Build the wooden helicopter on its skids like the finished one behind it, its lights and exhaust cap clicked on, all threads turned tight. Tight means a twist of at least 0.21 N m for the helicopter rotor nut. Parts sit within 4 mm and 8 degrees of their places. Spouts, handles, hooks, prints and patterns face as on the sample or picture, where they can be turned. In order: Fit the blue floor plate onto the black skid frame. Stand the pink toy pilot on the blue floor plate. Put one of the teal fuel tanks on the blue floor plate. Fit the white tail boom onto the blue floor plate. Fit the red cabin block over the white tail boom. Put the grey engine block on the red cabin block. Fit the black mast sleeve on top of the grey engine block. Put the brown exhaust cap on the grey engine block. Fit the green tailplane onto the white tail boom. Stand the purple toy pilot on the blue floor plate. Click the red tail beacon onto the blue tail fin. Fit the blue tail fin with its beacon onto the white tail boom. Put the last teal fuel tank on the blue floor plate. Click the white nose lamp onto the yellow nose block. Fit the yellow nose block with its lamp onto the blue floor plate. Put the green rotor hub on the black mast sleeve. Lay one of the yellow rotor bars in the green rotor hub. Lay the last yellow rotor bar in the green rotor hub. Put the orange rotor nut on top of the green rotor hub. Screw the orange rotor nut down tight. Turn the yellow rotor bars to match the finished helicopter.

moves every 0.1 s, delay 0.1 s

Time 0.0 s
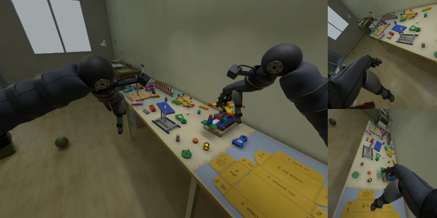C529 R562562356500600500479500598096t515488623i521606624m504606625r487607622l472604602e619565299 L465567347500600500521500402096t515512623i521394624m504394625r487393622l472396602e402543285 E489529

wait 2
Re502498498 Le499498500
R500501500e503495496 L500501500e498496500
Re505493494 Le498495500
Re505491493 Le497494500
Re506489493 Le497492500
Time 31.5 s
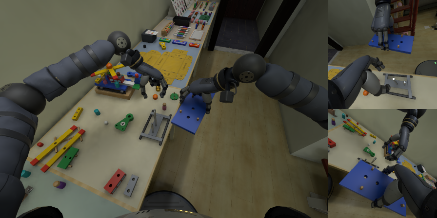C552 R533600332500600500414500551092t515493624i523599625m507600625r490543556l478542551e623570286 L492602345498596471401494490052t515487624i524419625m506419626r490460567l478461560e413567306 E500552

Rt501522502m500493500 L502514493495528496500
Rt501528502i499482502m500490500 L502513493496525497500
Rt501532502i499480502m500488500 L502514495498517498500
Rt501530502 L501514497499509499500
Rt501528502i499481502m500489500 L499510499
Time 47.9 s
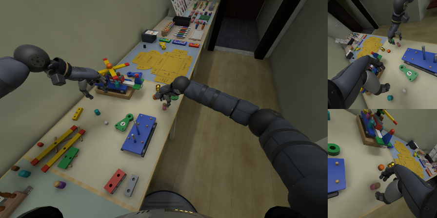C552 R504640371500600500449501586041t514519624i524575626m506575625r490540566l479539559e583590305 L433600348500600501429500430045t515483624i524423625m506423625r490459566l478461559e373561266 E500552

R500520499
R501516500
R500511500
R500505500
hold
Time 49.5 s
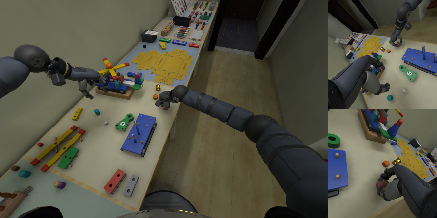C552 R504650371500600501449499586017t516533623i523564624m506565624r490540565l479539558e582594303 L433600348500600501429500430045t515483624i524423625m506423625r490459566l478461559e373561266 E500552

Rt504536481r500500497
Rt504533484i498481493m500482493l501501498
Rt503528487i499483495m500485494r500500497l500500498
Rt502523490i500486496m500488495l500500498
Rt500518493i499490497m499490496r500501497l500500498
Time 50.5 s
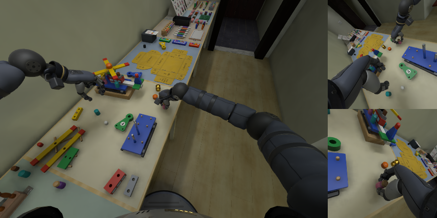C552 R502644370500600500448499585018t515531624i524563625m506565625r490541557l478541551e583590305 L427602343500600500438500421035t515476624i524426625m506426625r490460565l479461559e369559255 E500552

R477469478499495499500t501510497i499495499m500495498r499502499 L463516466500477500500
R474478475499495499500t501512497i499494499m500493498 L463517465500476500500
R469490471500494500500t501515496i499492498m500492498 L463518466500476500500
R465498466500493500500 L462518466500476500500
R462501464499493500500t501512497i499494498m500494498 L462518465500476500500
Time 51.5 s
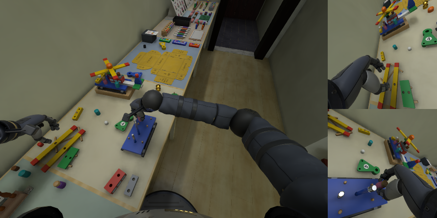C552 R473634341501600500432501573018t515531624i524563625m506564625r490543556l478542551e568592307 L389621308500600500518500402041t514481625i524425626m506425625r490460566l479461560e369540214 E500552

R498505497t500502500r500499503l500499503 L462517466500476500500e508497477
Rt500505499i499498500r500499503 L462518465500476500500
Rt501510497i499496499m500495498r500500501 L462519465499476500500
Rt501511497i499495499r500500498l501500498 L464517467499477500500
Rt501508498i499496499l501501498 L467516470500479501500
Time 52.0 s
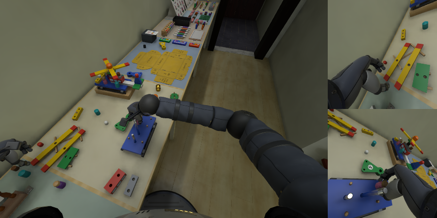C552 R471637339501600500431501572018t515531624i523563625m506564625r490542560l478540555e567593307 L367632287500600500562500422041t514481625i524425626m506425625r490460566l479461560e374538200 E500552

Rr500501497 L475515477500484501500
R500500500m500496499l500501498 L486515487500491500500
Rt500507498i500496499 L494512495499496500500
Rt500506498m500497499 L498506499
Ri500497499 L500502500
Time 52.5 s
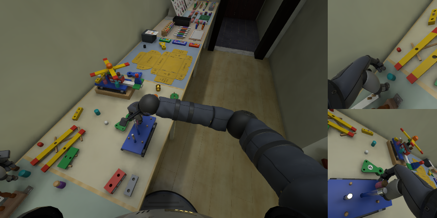C552 R471637339501600500431501572018t516531624i523563625m506564625r490543557l478542551e567593307 L358639278500600500577500436041t514481625i524425626m506425625r490460566l479461560e374540199 E500552

Rt500505499l500500501
Rt500507498r500500501
Rt501510497i499496499m500495498
Rr500500499l501500500
Rt501510497i499495499l501500499
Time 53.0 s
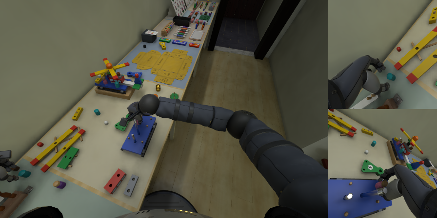C552 R471637339501600500431501572017t515531624i524563625m506564625r490543558l478542552e567593306 L358639278500600500577500436041t514481625i524425626m506425625r490460566l479461560e374540199 E500552

Rt501511497
Rl500500499
Rr500501499
R500501500500500501500t501509498 L501503501
R499504501499500502500 L503509504500499500500
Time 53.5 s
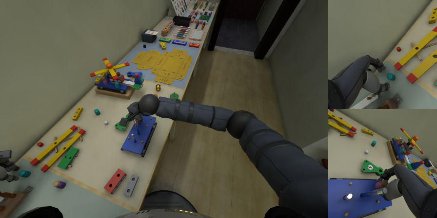C552 R471637339501600500431500572017t516531624i524563625m506564625r490543556l478542551e567593306 L358639278500600500577500436041t514481625i524425626m506425625r490460566l479461560e374541200 E500552

R499506501t500508498i499496499m500496498 L504515504
R500507501t500507498 L503520503
R500508500t500506498i499497499m500497499 L501520502
R500508500r500499501l501500501 L500515501
R500506500 L501508500
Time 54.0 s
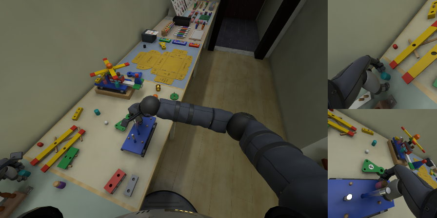C552 R470640339499600499431500572018t515531624i523563625m506564625r490543556l478542551e567595305 L359648279500600500578500437041t514481625i524425626m506425625r490460566l479461560e371546205 E500552

Rt501510498i500496499m500496499 L501503499
Rt501513497i499494499m500494498
Rr500501499 L500500500
Rt501511497i499494498l500500499 Lt501491500i500510500m500509500
Rt501507498i499496498m500496498 Lt501494499i500504499m500502499
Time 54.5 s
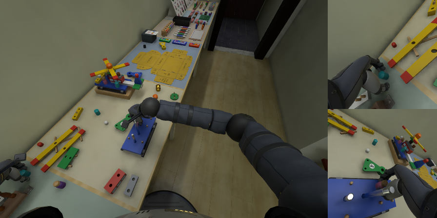C552 R470641339499600499431500572017t515532624i523563626m507564625r490543556l479542552e567596305 L359650279500600500578500437041t514481625i524425626m506425625r490460566l479461560e371546206 E500552

Rt500505499i500497499m500497499 Lt502480495i499511497m500509497r500500498l500500498
Rt500504499i500498499m500498499r500499501l500500501 Lt500496500i500506500m500505500r500501500l501500500
Rr500499502l500499502 Li500503501m500503501r500500501
Rr500499503l501499503 Lt500499500i500499500m500501500r500500501
Lt502480493i499507497m499508496r500499498l500500498
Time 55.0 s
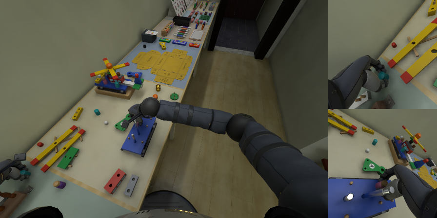C552 R470641339499600499431500572018t515531624i524563625m507564625r490542558l478541553e567596305 L359650279500600500578500437021t515471624i523435625m506434625r490460566l479461560e371546206 E500552

Rt501508498i499496499m500496499r499500500 Lt504465484i498518493m499518492r500500497
Rt501509497i499495499r499500498l500501499 Lt502474490i498515496m499515495r500500497l501500497
Rt501510497m500495498r500501498l500501498 Lt502475490i498515495m500516494r500500497l501500497
Rr500501498 Lm500515494r500500497
Lt501477491i498511496m500512495r500500497l500500498
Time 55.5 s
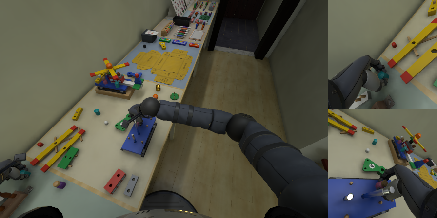C552 R470641339499600499431500572017t516531624i524563625m507564625r490543557l478541552e567596305 L359650279500600500578500437015t516467623i524437625m506436624r490460562l480461556e371546206 E500552

Rl500500499 Lt501480493i498509497m500511496r500500497l500500498
Rt500505499i499497499m500498499 L500495500t500484495i499507498m500509497l500500498
Rt500501500i500500501m500500501l500500501 L501488501t500485495i499506498m500508497r500499497l500499498e503496491
Rt500498500i500502500m500501500l500500501 L506479504500503500500t500487495l500499498e505495488
Rt500497500i500503500m500503500r500500501 L513471509500506500500t500488496i499505498m500507497e505490489
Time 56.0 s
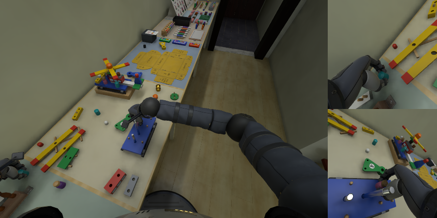C552 R470641339499600499431500572020t515530624i524564626m507565626r490543557l478542552e567595305 L360645280500600500577500436016t516467623i523437625m506435625r490459558l479460552e372545203 E500552

Rt500496499i500504499m500504499 L519468513500509500500r499499499l500499499
Rt500494500i500505500m500505500r500500502l501500501 L523470516500511500500t501484495i499507498m500509497
Ri500504500r500500503l500500501 L527479519500513500500t501481493i499508498m500510496l500499499
Ri500503500r500498505l501498503 L534490523500515500500t501479493i498509498m500511496r500499499l500499499
R500496500r500499504l500499503 L539498526501517499500i498509497
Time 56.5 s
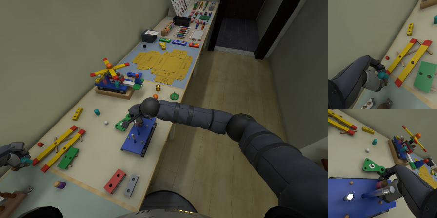C552 R470641339499600499431500572031t515524624i524570625m507570625r490543559l478541553e567596305 L371633288499600500563500423016t515467623i524437625m506435625r490458557l478459551e373541202 E500552

R500490500t500499500 L543501526500518500500r500498499
R501480500r500500502l501498503 L545500524500519500500t501482493
R500470500r500500502l501498503 L547500523500519500500t501484495i499507498m500509497
R500462499l501499503 L547499522501519500500t501486495i499506498
R500456500r500500502 L548500520501519499500t501487496m500508497
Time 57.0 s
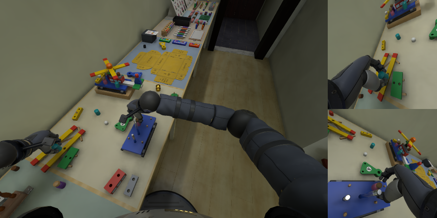C552 R470629339499600499431500572033t515523624i524571625m507571625r490542564l479538558e567591308 L398632303499600500529501404016t515467623i524437625m506435625r490457556l478458551e367546219 E500552

R500453500r500499501e498474513 L548500517500518499500t501488496i499505499
R500452500r500499501 L549500515500518500500
R500452500500500499500 L550499514501518500500
R500453500 L550500513500517500500t500489496
R500455500 L550500511500517500500
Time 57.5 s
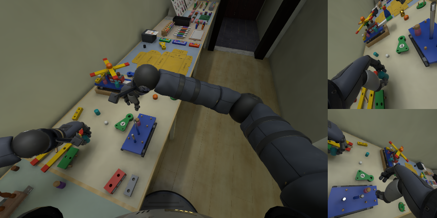C552 R470605339499600499431500572033t515523624i524571625m507571625r490541566l479539559e566580313 L422632311500600501499501400016t516467623i524437625m506435625r490457556l478458551e366553234 E500552

R500459500 L551500510500517500500
R500467500501500499500 L551500509500516499500t501487496e510516543
R500477500 L551501508501516499500e513514544
R500487500500500500500 L547502507501515500500t501485496i499506498e516512543
R500495500 L542504505500513500500
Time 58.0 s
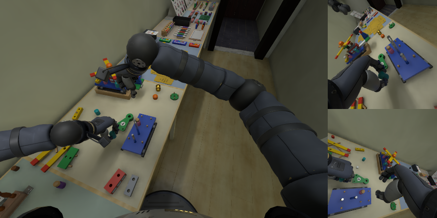C552 R470587339500600500431500572033t515523624i524571625m507571625r490541566l479539559e562569316 L452633317500600501466501406016t515468623i524437625m506435625r490457556l478458551e371564262 E500552

R500498500 L532506504500510500500t501486496
L519509502500506500500
L508508501500503499500t501488496i499505498
L503505500t501489496m500507497
Lt501490497i499504499
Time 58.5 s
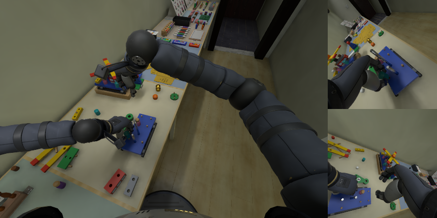C552 R470587339500600500431500572033t515523624i524571625m507571625r490541566l479539559e562568316 L461637319501600501456501410016t515468624i524437625m506435625r490457556l478458551e376568270 E500552

Lt501488496
Lt501483494i499507498m500509496
hold
hold
hold
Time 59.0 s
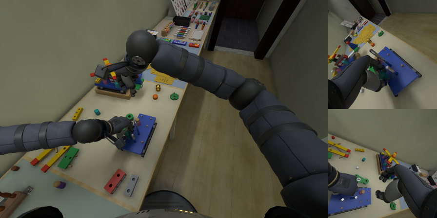C552 R470587339500600500431500572033t515523624i524571625m507571625r490541566l479539559e562568316 L462637319501600501456501410016t516467623i524437625m506435625r490457556l478458551e376568270 E500552

L500503499501500499500
L500506498502500498500
L500508498
L500508499
L500508500
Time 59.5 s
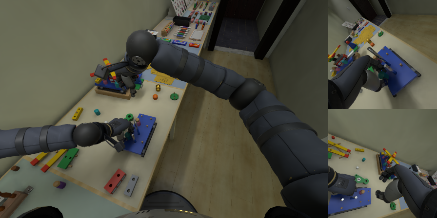C552 R470587339500600500431500572033t515523624i524571625m507571625r490541566l479539559e562568316 L462640318503600503456504410016t516467623i524437625m506435625r490457556l478458551e376570269 E500552

L500507500
L500504500
hold
hold
Lt501487496i498506498m500508497
Lt500496499i499502499m500503499
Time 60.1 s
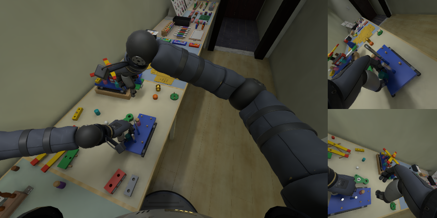C552 R470587339500600500431500572033t515523624i524571625m507571625r490541566l479539559e562568316 L461642318503600503456504410016t516467623i524437625m506435625r490457556l478458551e376571269 E500552

Lt500501500i500499500m500499500
Lt500502500i501498500m500498500
Lt500503500i500497500m500497500
Lt500504500i500496500m500496500
Lt500506500i500495500m500495500r500502503l500501504
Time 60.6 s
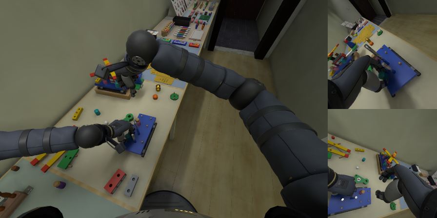C552 R470587339500600500431500572033t515523624i524571625m507571625r490541566l479539559e562568316 L461642318503600503456504410022t516471624i524434625m506432625r490457556l478458551e376571269 E500552

Lm500498500r500504505l500501503
Li500497501r500501505l501502506
Lt500502501r500501503l500500503
L500499500r500500502l500500503
L500492500r500500502l500500502
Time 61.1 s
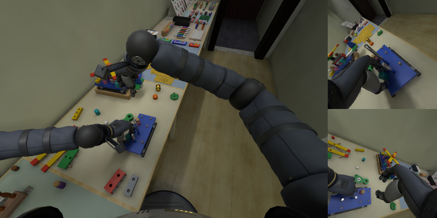C552 R470587339500600500431500572033t515523624i524571625m507571625r490541566l479539559e562568316 L461642318503600503456504410032t515477624i524429626m506429625r490459561l478460556e376571269 E500552

L500484500m500499501r500500502
L497477500500498500500r500500502
L490475500500496500500r500500502l501500501
L478482500500490500500r500500502
L464492499500484500500r500500502
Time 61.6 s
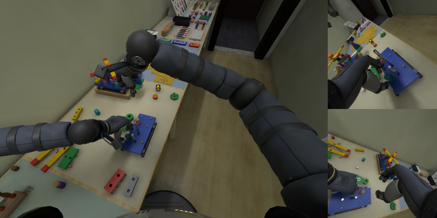C552 R470587339500600500431500572033t515523624i524571625m507571625r490541566l479539559e562568316 L460633318503600503459504409033t515477625i524429626m507428626r490460564l478460558e374566267 E500552

L455498500500481500500l500501501
L450501500500479500500
L449503500500477500500
L450503500500477500500
L453502500500479501500
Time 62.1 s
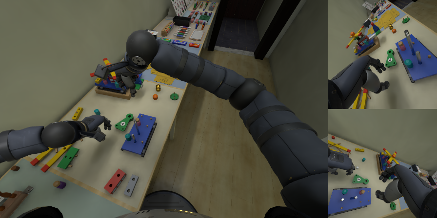C552 R470587339500600500431500572033t515523624i524571625m507571625r490541566l479539559e562569316 L433632318502600504498504400033t515477625i524429626m507428626r490460566l478461560e367559246 E500552

L457502500500482501500
L468502501500486500500
L480501500500491500500
L490500500500495501500
L496500500
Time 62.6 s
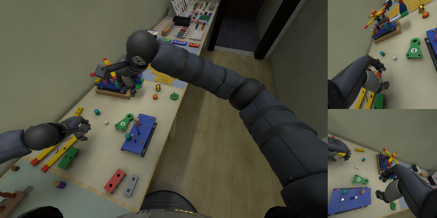C552 R470587339500600500431500572033t515523624i524571625m507571625r490541566l479539559e562569316 L416632318501600504524504403033t515477625i524429626m507428626r490460566l478461560e366556240 E500552

hold
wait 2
L500500500
B500500504
B500500516
B500500533
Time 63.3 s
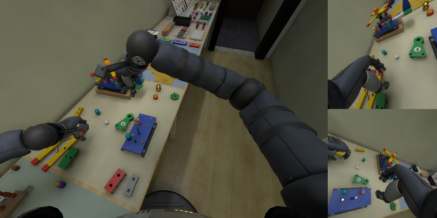C552 R470587339500600500431500572033t515523624i524571625m507571625r490541566l479539559e562568316 L415632318500600504525504403033t515477625i524429626m507428626r490460566l478461560e366556240 E500552

R498500499 L499500499 B500500549
L498500498 B500500560
B500500566
B500500567
L501500500500499500500 B500500564
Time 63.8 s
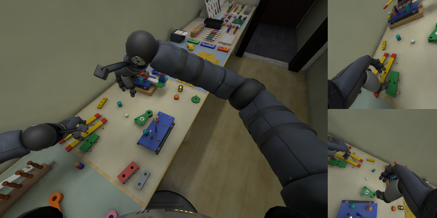C552 R470587339500600500431500572033t515523624i524571625m507571625r490541566l479539559e562569316 L414633318500600504525504403033t515477625i524429626m507428626r490460566l478461560e366556239 E500552

B500500556
B500500544
B500500528
B500500512
R503500501 L502499501500501500500
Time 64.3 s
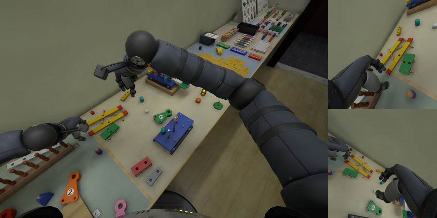C552 R470587339500600500431500572033t515523624i524571625m507571625r490541566l479539559e562568316 L415633318500600504526504404033t515477625i524429626m507428626r490460566l478461560e366556240 E500552

hold
hold
hold
hold
L493496498500499500500t500504500i500496500m500496500
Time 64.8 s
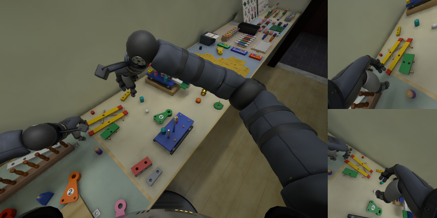C552 R470587339500600500431500572033t515523624i524571625m507571625r490541566l479539559e562569316 L415632318500600504525504403033t515477625i524429626m507428626r490460566l478461560e366556239 E500552

L485491495500498500500
L474484492499496500500
L464479489499494500500
L457477488499493500500
L454477487499493500500
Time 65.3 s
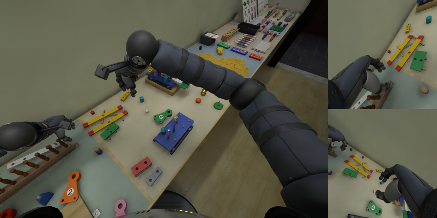C552 R470587339500600500431500572033t515523624i524571625m507571625r490541566l479539559e562569316 L402625314500600503532503405041t515481625i524425626m507425626r490460566l478461560e366550229 E500552

L452484486499493500500
L449493486499492500500
L449500486499492500500e507490478
L450506486499492500500e505494483
L457517488499493500500
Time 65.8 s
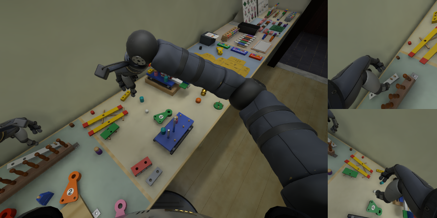C552 R470587339500600500431500572033t515523624i524571625m507571625r490541566l479539559e562568316 L375620306500600501545501411041t515481625i524425626m507424626r490460566l478461560e369540211 E500552

L465528490499495500500
L471535491499496500500
L475535493500496500500
L484529495500497501500
L493521498
